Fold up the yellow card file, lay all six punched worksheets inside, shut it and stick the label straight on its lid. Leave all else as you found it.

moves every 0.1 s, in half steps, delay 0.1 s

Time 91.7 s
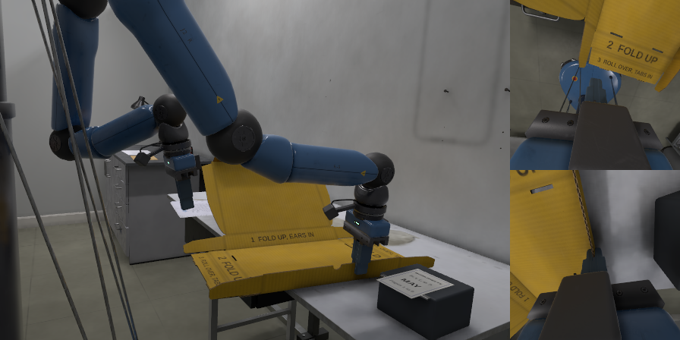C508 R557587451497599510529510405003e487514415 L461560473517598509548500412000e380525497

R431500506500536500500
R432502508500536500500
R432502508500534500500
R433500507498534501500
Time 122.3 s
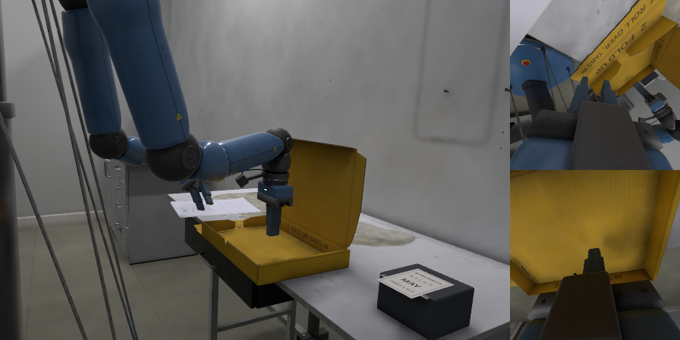C508 R514579484500600500546500411000e464521422 L461579546539573444573438470027e402524509

R499546512 L468534516507536490500
R500558504 L471536513508534488500
R500546500 L479536507511532486500
R499528498 L487538501515528485500
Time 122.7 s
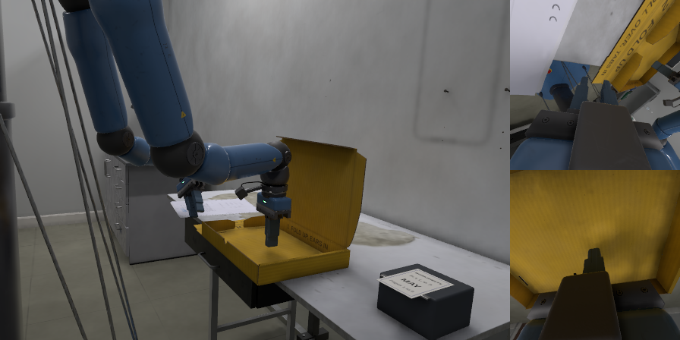C508 R513590486500600500547500412000e465520423 L455587549530573439556434449027e404522515

R499522498 L495540493518526481500
R499520498 L502540490517522479500
R499520498 L504526494512512488500
hold
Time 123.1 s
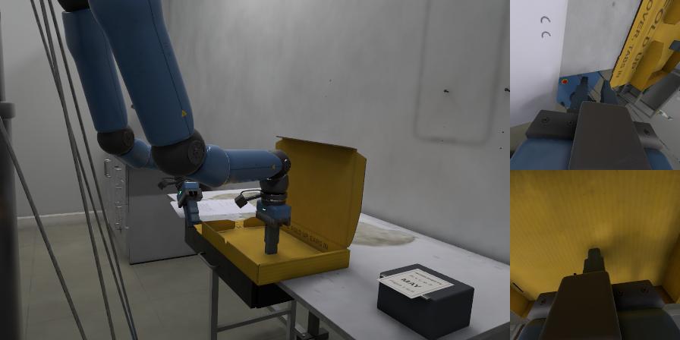C508 R513592486501600501547500412000e466519424 L454595547530576443536435433027e404523513

hold
hold
hold
hold
L503502503
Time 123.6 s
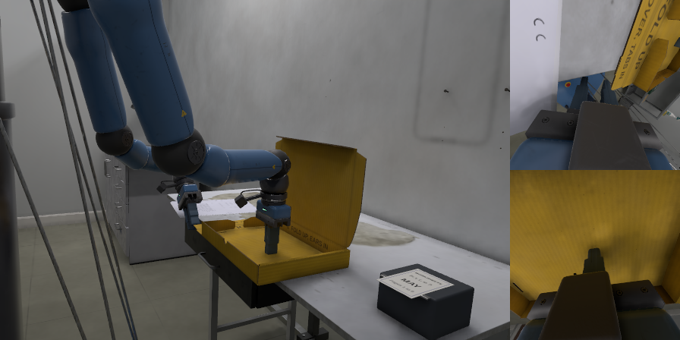C508 R513592486500600500547500412000e466519424 L454595547530577444536436432027e404523513

hold
L505502502
hold
hold
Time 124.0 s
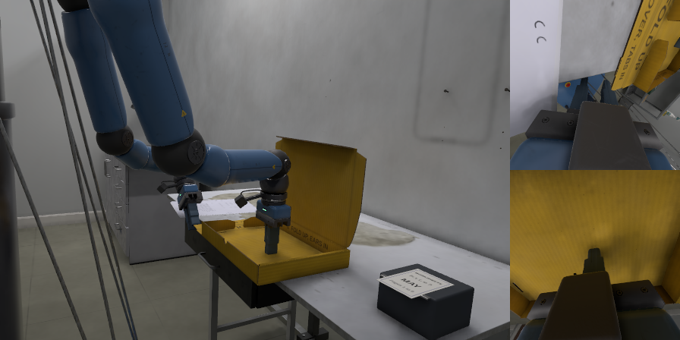C508 R514592486500600500547500412000e466519424 L454596547530577444536436432027e404523513

hold
L512522484
L520534467
L516504471
L510464487500500500505
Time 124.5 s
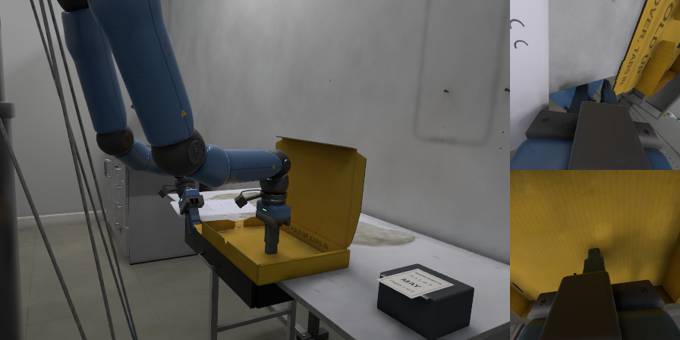C508 R514592486500600500547500412000e466519424 L457600543530577443536436432027e404523511

L508444492
L510438487497500499519
L515442478
L523448472498500501534
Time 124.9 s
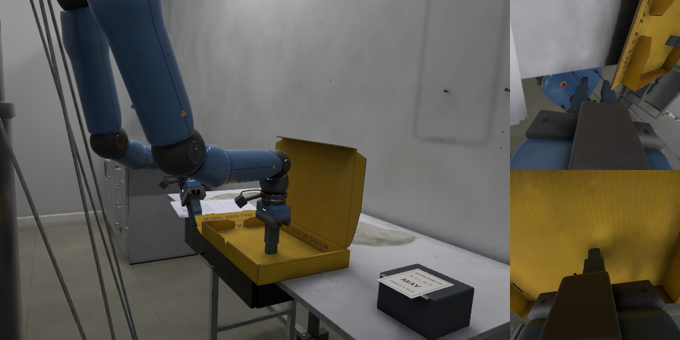C508 R514592486500600500547500412000e466519424 L458587540530577443536436432032e401525505

L537460469
L548472470499500498513
L556484473
L556494478
